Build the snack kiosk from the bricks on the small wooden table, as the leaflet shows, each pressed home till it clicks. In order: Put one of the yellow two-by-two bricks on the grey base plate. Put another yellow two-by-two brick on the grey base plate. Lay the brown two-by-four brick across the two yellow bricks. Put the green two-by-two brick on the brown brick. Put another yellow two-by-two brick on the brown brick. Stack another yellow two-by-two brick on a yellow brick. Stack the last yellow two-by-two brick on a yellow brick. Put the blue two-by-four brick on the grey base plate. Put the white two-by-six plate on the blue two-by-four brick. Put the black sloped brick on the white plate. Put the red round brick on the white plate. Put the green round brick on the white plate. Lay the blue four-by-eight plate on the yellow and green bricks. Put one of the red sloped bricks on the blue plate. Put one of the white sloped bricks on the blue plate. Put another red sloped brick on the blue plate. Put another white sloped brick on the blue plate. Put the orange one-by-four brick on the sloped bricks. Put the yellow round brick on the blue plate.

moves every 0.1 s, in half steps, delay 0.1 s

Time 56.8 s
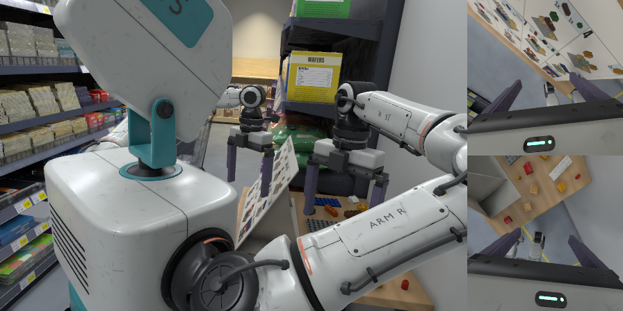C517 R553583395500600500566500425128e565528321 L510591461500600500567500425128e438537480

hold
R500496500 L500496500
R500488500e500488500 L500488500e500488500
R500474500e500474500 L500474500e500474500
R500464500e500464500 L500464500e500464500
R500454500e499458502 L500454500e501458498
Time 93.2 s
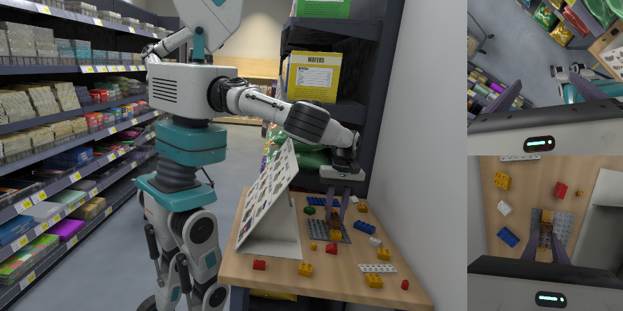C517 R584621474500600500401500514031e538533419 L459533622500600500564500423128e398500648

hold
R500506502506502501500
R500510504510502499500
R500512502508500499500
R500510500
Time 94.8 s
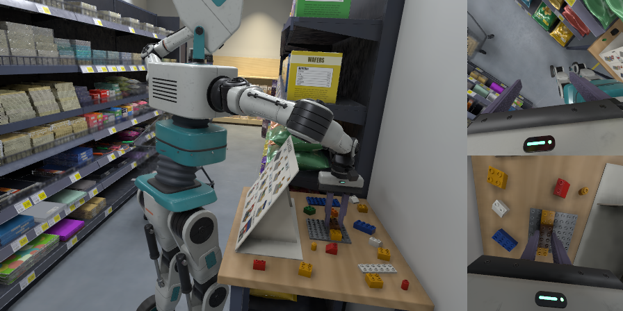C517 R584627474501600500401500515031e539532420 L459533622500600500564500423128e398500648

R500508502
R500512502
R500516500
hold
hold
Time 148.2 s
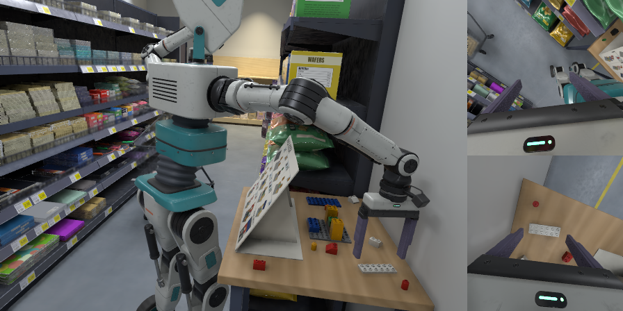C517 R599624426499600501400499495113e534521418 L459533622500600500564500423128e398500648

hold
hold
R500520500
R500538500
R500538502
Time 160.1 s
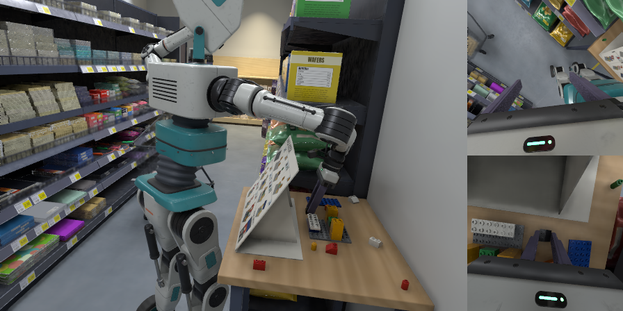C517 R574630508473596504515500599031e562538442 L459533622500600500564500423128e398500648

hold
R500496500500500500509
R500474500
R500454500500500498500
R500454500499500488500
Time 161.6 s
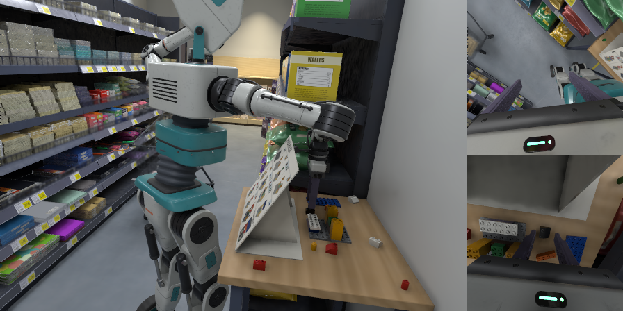C517 R574624508500600500515500599050e559535437 L459533622500600500564500423128e398500648

R500532500500502498500
R500532500
R500524500500500500460
R500514500500500500460
R500506500500500500460
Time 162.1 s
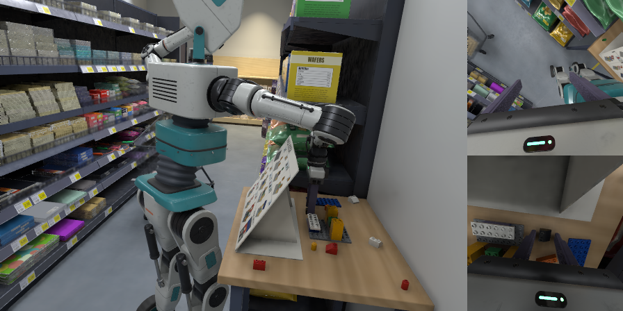C517 R574631508500600500515500599050e560537439 L459533622500600500564500423128e398500648

hold
hold
R500500500500500500467
hold
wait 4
R500480498500498500500
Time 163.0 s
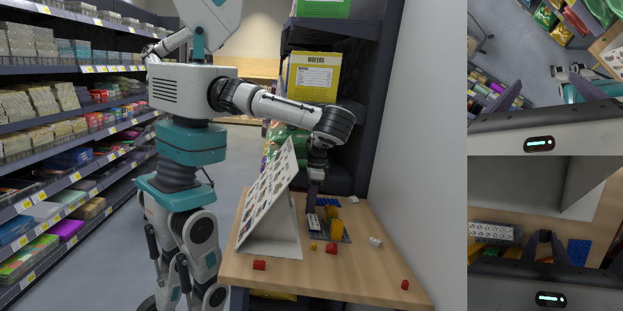C517 R574631508500600500515500599031e560537439 L459533622500600500564500423128e398500648

R498462496500494500500
R498458486500478500500
R495464471500458500500
R492468461500442502500
R493468455500434500500
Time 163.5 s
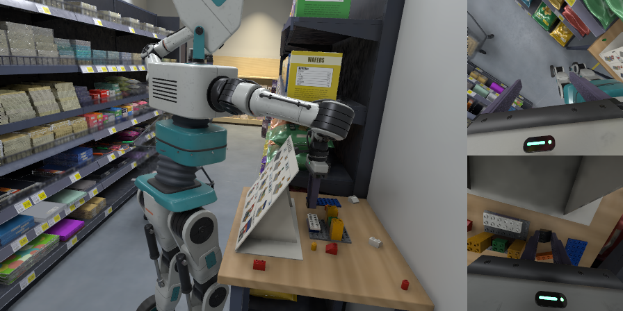C517 R573622503500600500492500600031e555531432 L459533622500600500564500423128e398500648

R493470455500430500500
R491474453498428500500
R491480453498428502500e458482467 Le498500500
R491484453500428502500
R493488453500428500500
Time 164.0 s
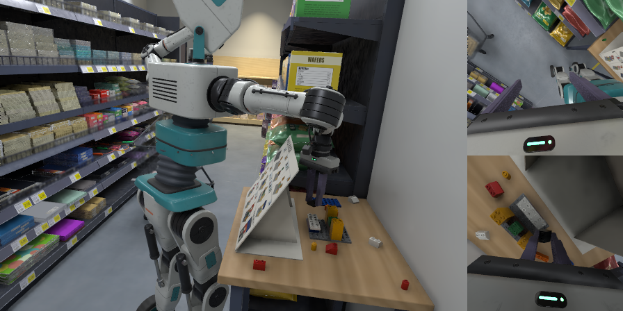C517 R571615490500600500432500573031e543524423 L459533622500600500564500423128e398500648

R492496451500428500500
R493506455500432502500
R494518461500440502500
R497528473498458500500
R498532486498478498500
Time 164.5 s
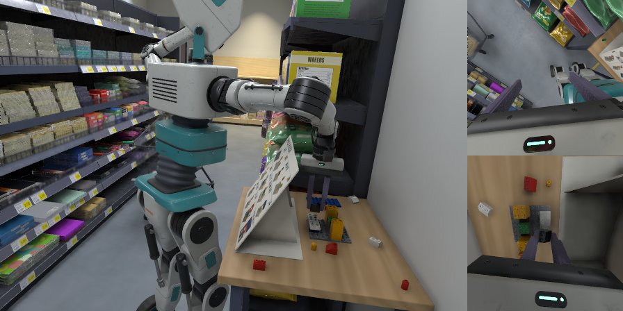C517 R569617479500600500402499521031e535519418 L459533622500600500564500423128e398500648

R498524496500492500500
R500510500
R500504500
hold
hold
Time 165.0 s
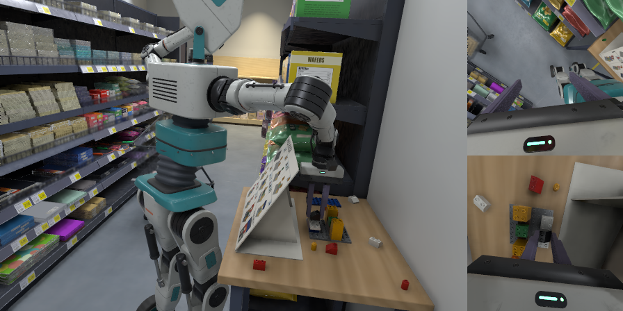C517 R569621478500600500401500515031e536519419 L459533622500600500564500423128e398500648

hold
R500504500
R500508498
R500512498
R498514500
R498510500
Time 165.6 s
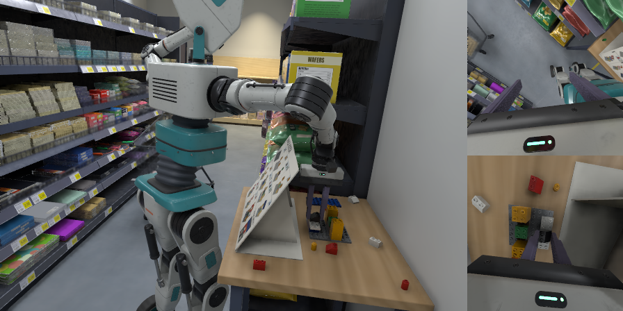C517 R569623477500600500401500515031e537520419 L459533622500600500564500423128e398500648

hold
hold
hold
R500512500
R500516500
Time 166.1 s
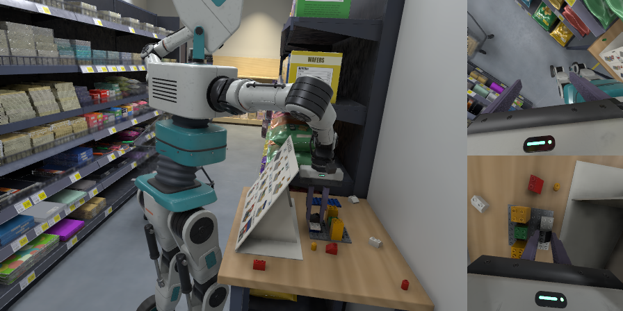C517 R569623477500600500401500515031e537520419 L459533622500600500564500423128e398500648

hold
R498514500
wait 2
R498508500
R498502500500500500510
R498500500500500500509
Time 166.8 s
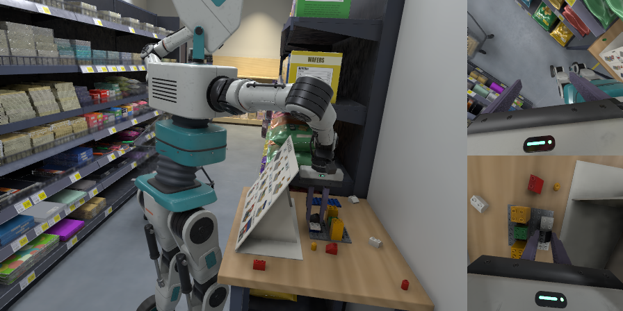C517 R569623477500600500401500515032e537520419 L459533622500600500564500423128e398500648

hold
hold
R502494500
R502474500
R502454500
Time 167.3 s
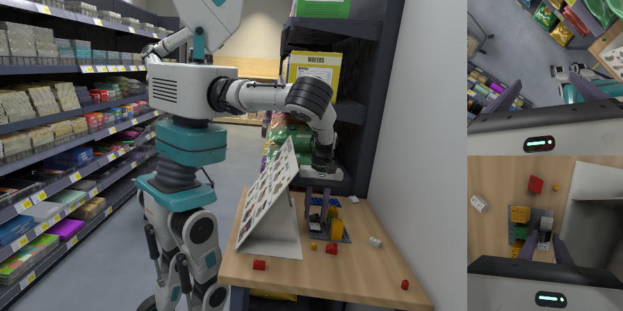C517 R569621477500600500401500515040e536519419 L459533622500600500564500423128e398500648

R505450491500496500500
R511460477498488500494e471494487
R526474453498478500500e473496491
R538488430496468502500e475492491
R546496417494462501500e481492494
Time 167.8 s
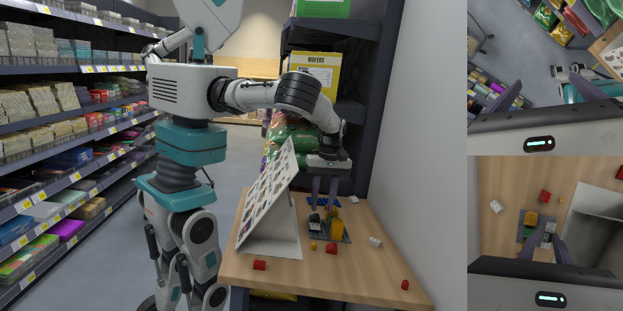C517 R574611468500600499400500499034e528516416 L459533622500600500564500423128e398500648

R550500413494460499500
R550502413494458497500
R551504411494458497500
R550506413494458497500
R552508413494458497500e502504500
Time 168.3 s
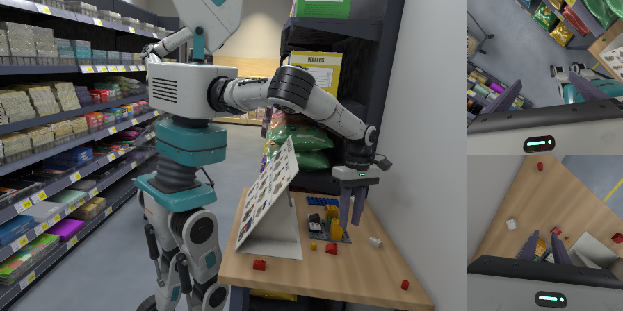C517 R588612443503600494408500461034e526514415 L459533622500600500564500423128e398500648

R552510413494458497500e506510501
R552512413495456495500e508512501
R552514413495456495500e514510504
R550516415495458495500e516516504
R547524421496462496500
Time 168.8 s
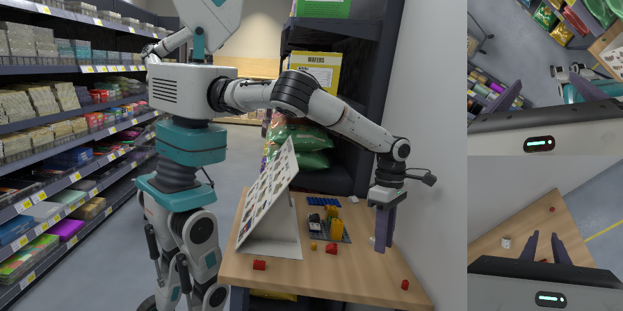C517 R602616420508599492431500428034e529518415 L459533622500600500564500423128e398500648

R542532432496466496500
R527538455496478498500
R515536478498488498500
R505522491
hold
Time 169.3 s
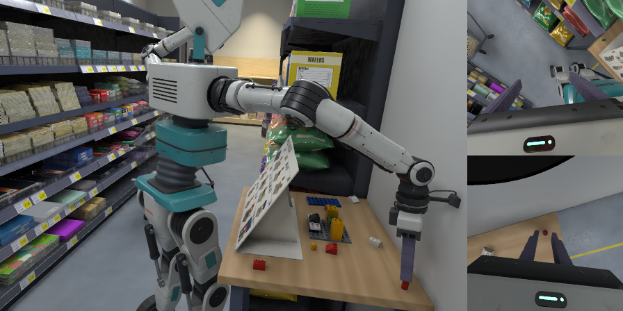C517 R609624409511599493445500416034e535522418 L459533622500600500564500423128e398500648

R500500500
hold
R500502500
R500514500
R500526500
R500528500
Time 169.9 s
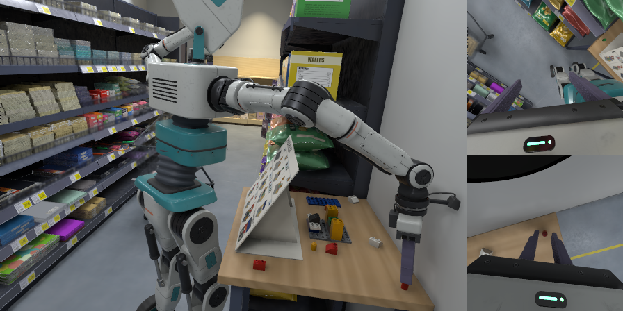C517 R609626409512599493445500417034e536523418 L459533622500600500564500423128e398500648

R502522500500500500466
R500512498
R500506500
hold
hold
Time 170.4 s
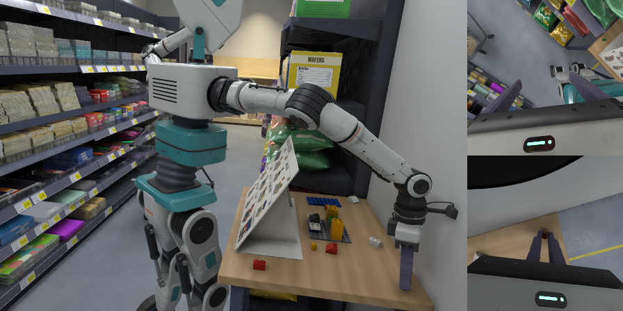C517 R609630408512599493445500417015e538523419 L459533622500600500564500423128e398500648

hold
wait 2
R500476500
R498452504
R490444519500506500500
R479450540500512500500
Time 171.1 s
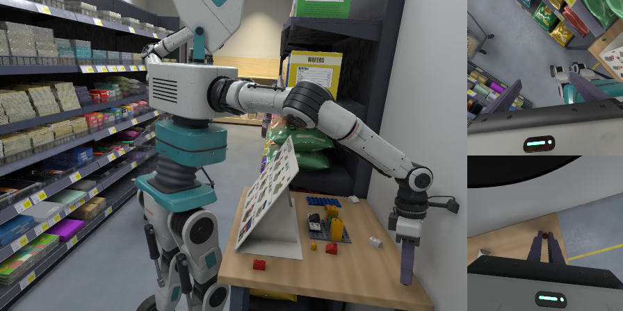C517 R608624409512599493444500417015e533521417 L459533622500600500564500423128e398500648

R469454563500520500500e463480486
R458454582500526500500e465482488
R453456593500530500500e475482493
R451460595502532502500e482484496
R450466597502532502500e494490499
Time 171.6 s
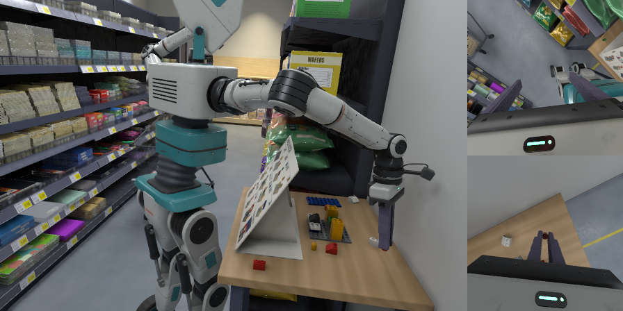C517 R598611430511599489427500431015e525515415 L459533622500600500564500423128e398500648

R448474599502532502500e500496500
R448482601502532502500e512504503
R448488603502532502500e523508507
R448496603502532502500e537514512
R448504603500532500500e547520515
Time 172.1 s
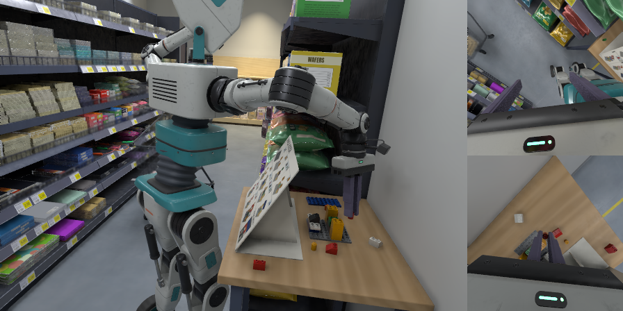C517 R584605457507599487410500456015e529516416 L459533622500600500564500423128e398500648

R448512603500532500500e559528525
R448520599502532502500
R453538589502530502500
R463554574502524500500
R477556546502514500500
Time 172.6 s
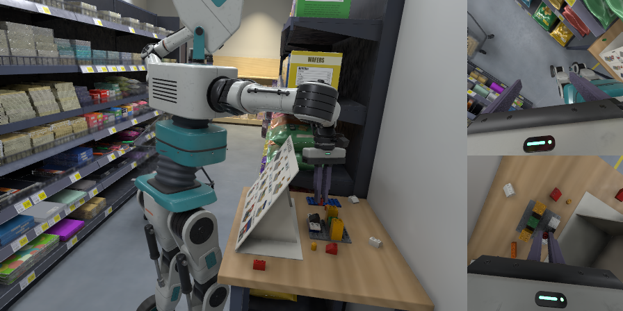C517 R571611483502599486401500483015e547525425 L459533622500600500564500423128e398500648

R488546521502508500500
R495528507
R500512502
R502504498
hold
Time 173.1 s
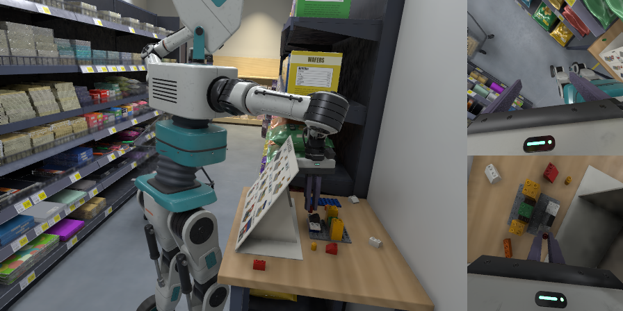C517 R568620488501599487401500489015e550528428 L459533622500600500564500423128e398500648

hold
R500500500
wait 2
R500502500
R498506500
R498506500
R500506500
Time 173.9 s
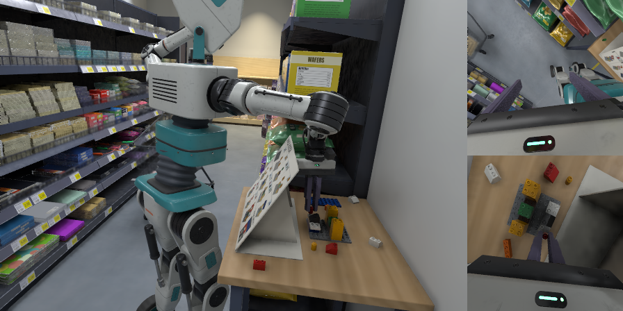C517 R568621487502599486401500489015e550528428 L459533622500600500564500423128e398500648

R500506500
R500506500
hold
hold
R500508500
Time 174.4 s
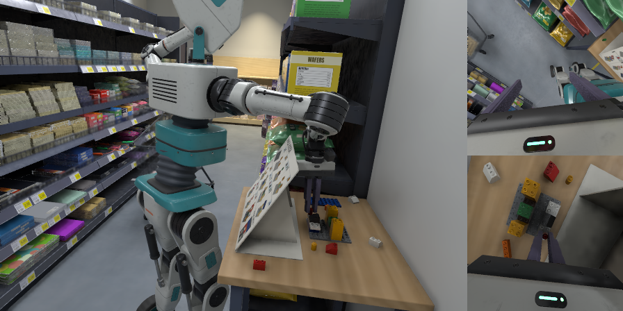C517 R568622487502599486401500489015e551528428 L459533622500600500564500423128e398500648

R500512500
R500510500
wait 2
R500504500
R500500500500500500510
R500500502500500500509
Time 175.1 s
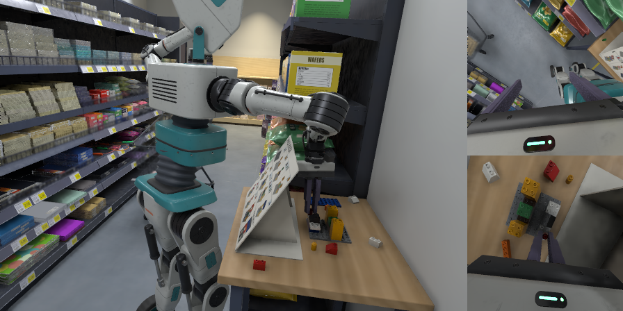C517 R568622487502599486401500489015e551528428 L459533622500600500564500423128e398500648

hold
hold
R500496500500500500504
R500474500
R502454502500498500500
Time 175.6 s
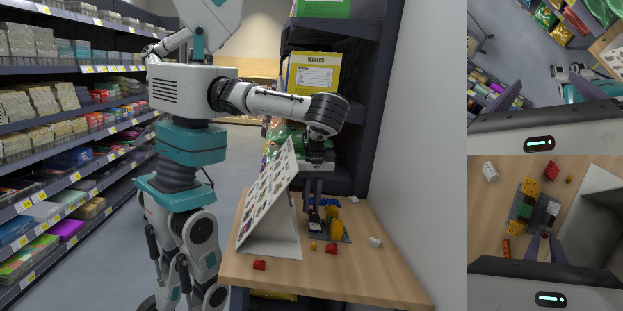C517 R568621488502599486401500489024e550528428 L459533622500600500564500423128e398500648

R512456516504488500500
R524470535510476501500
R536484557513464506500
R544492574517454506500
R532496588519452508500
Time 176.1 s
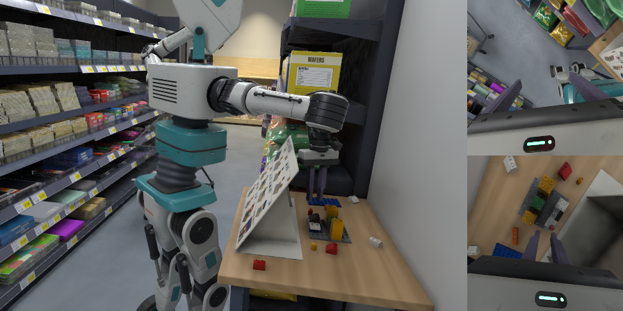C517 R574612497501600495405500468029e554530431 L459533622500600500564500423128e398500648

R511498598521454510500
R494498606521458512500e543520549
R480500606521462512500e541522559
R468502605518466514500
R456504604518468516500
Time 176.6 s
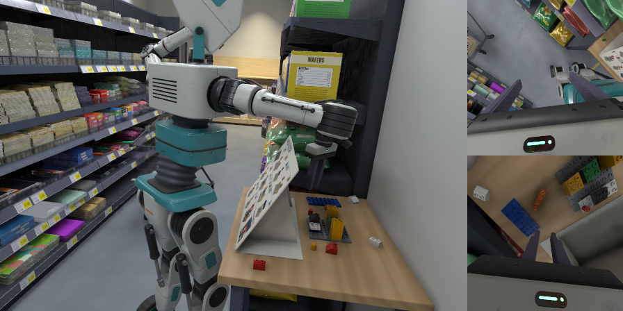C517 R574612525489599512426500433029e565537446 L459533622500600500564500423128e398500648

R446504598518468518500
R437506589516466520500
R423510574516466522500
R413514558516466522500
R408522544514468522500
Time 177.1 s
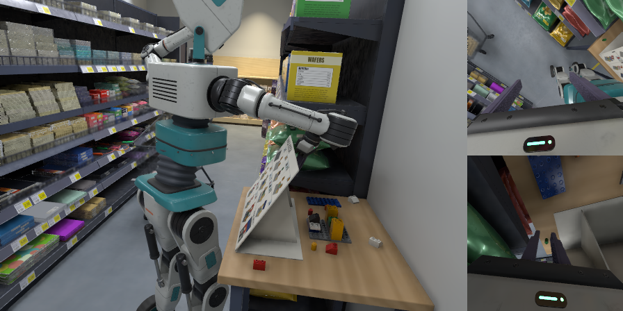C517 R554615550463591519454500411029e571546463 L459533622500600500564500423128e398500648

R414530530510472521500e504530539
R442538517506482515500
R471536509503492506500
R490522501
R498508500
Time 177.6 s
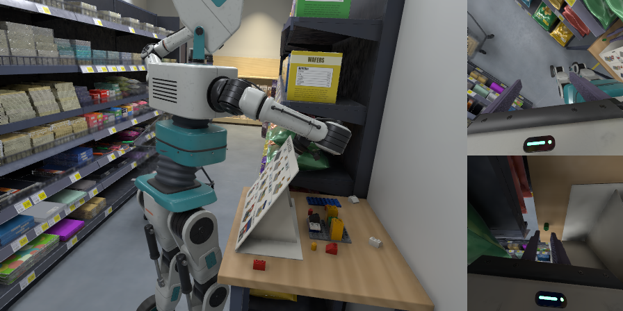C517 R540623555450585517468500405029e571553470 L459533622500600500564500423128e398500648

R500502500500500500500
hold
R502502500
R500514498
R498526498
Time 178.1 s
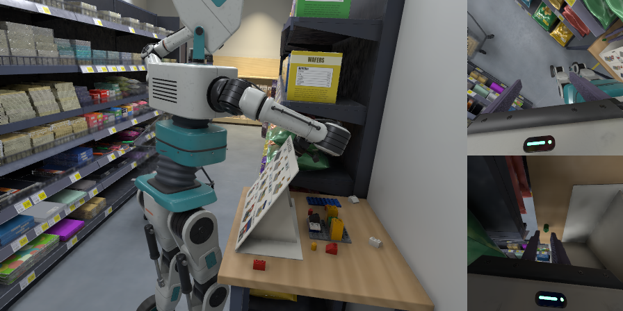C517 R540624555450585517468500405029e571553470 L459533622500600500564500423128e398500648

R498526498
R500520500500500500471
R500512500
R500506500
hold
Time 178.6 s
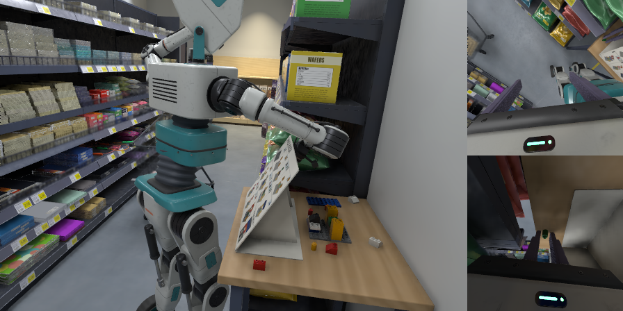C517 R540629555450585517469500405015e570555470 L459533622500600500564500423128e398500648

hold
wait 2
R522502499
R547504495500498500500
R571502482
R587498466498498498500
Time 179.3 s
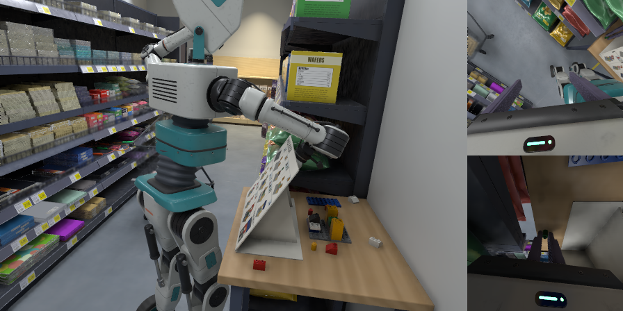C517 R549629553449584516469500405015e571554470 L459533622500600500564500423128e398500648

R587486446500498498500
R575474428
R564472417
R555480408498502500500
R548492403498506502500
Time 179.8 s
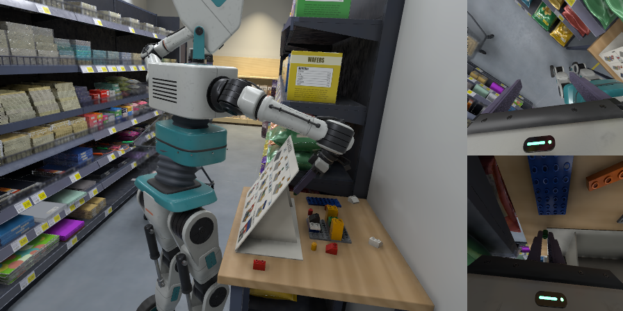C517 R570623530450585517469500405015e569548457 L459533622500600500564500423128e398500648

R542500402500508502500
R533506405500510500500
R526510414498510500500
R520510436498508500500
R513510457500506500500
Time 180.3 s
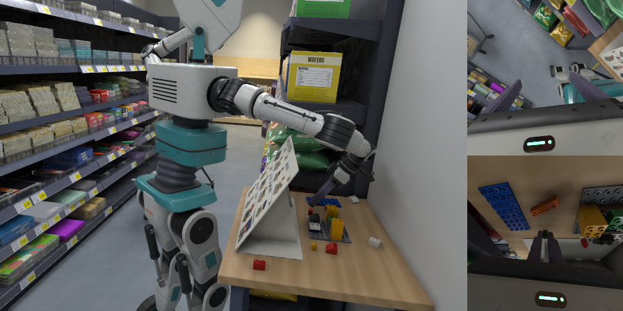C517 R578625509451585521461500408015e563542444 L459533622500600500564500423128e398500648

R509514479
R503516494
R500514502
R500510502
R500506500
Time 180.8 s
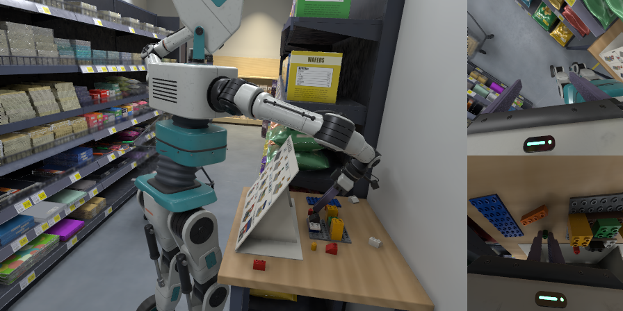C517 R579628507451585521460500408015e562542443 L459533622500600500564500423128e398500648

hold
hold
hold
R500500500500500500510
hold
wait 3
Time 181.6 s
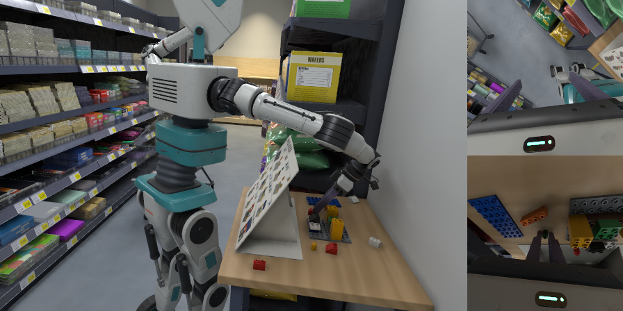C517 R579629506451585521460500408025e562542443 L459533622500600500564500423128e398500648

hold
R500488500500500500509
R500468500
R500460500495508491500
R500470502488520480500
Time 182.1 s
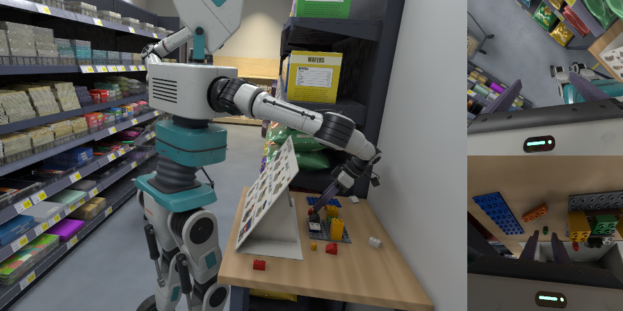C517 R579623507454586521458500409034e561540441 L459533622500600500564500423128e398500648

R500482502481534470500
R498490504474546461500
R496492502469548458500
R496496500466546464500
R500506498473538473500
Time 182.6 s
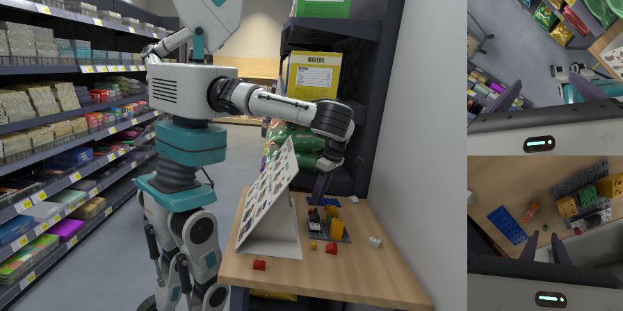C517 R578620507492599507426499432034e557533434 L459533622500600500564500423128e398500648

R502522498486522484500
R500526498493510495500
hold
hold
R498500500
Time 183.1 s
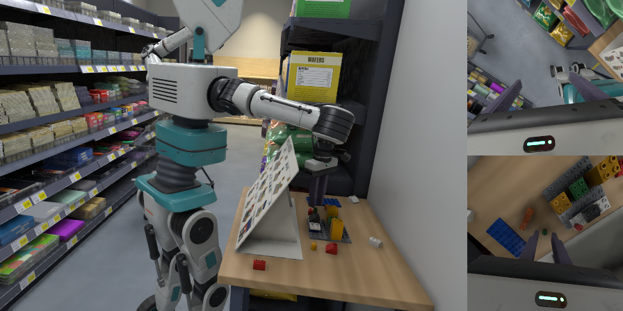C517 R578624507500600500420500441034e559536437 L459533622500600500564500423128e398500648

hold
R500508500
R504522498
R504530498
R502526500
R500518500500500500466
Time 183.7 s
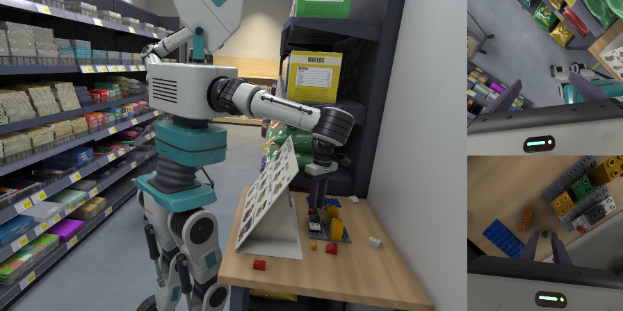C517 R579629506500600500420500440034e559538438 L459533622500600500564500423128e398500648

R500510500
hold
R500500500
hold
hold
hold
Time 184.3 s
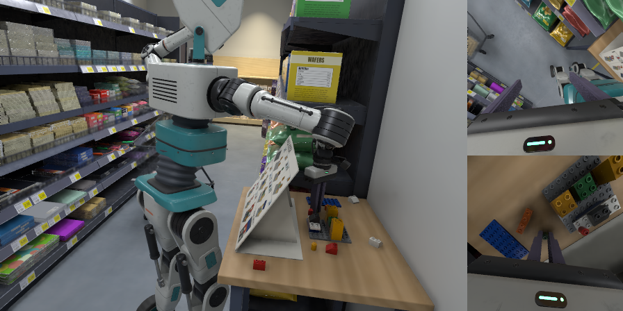C517 R579631506500600500420500441015e559538438 L459533622500600500564500423128e398500648

hold
R500478500
R498454498
R494446485500506500500
R491446471500512500500
R484444450500520500500
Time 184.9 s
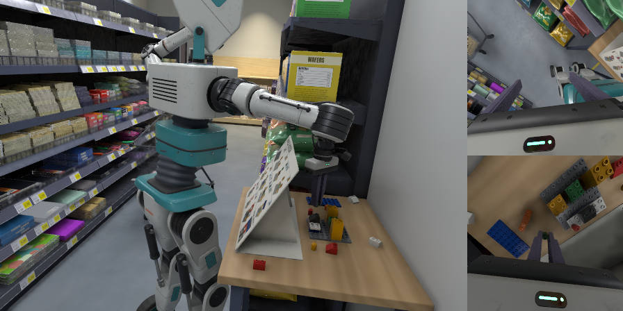C517 R578620503500600500417500444015e556533434 L459533622500600500564500423128e398500648

R476440433500526500500
R471448420500530502500e428442441
R470462414500534502500
R468482412500536502500
R466502409500534502500
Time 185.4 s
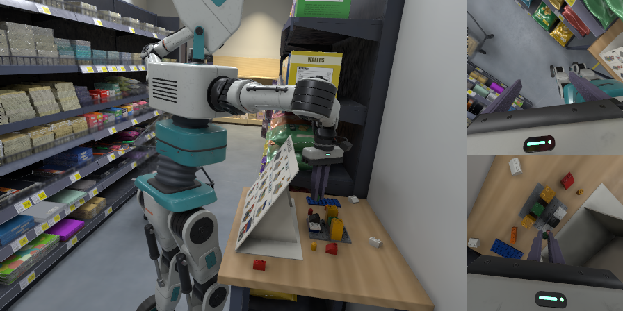C517 R570608481500600500404500471015e535517419 L459533622500600500564500423128e398500648

R475528423500530500500
R481550441498522500500
R490552467498512500500
R497542488500506500500
R500526498
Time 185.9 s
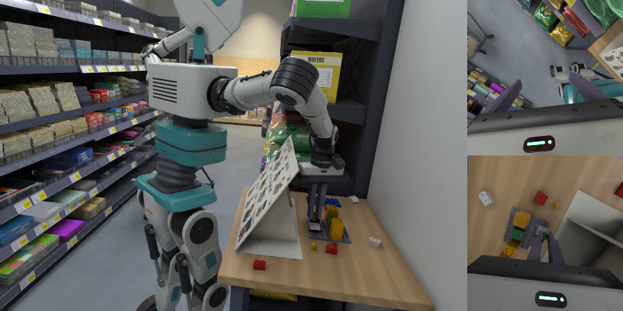C517 R565619468500600500401500488015e528511417 L459533622500600500564500423128e398500648

R500512500
hold
R500502500
hold
hold
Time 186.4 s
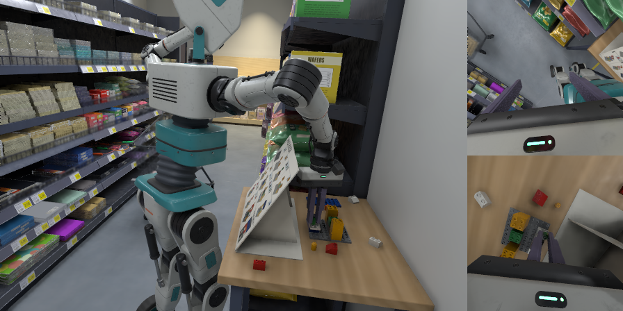C517 R565621468500600500401500489015e529511417 L459533622500600500564500423128e398500648

hold
R500502498
R500506498
R500510500
R500510500
R500506500
hold
